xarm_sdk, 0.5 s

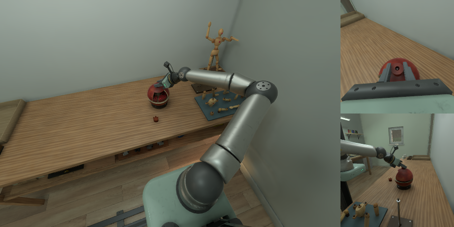R 661 -13 184, 57 58 -58, 71 -70 0, 32. Camera 3 126 736, 57 -20 -79, -33 -94 0
arm.set_servo_cartesian([660.5, -13.4, 183.6, -179.7, -54.5, 45.1])
arm.set_gripper_position(247)

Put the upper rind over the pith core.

arm.set_servo_cartesian([660.0, -13.2, 167.2, -179.8, -54.5, 45.2])
arm.set_gripper_position(0)
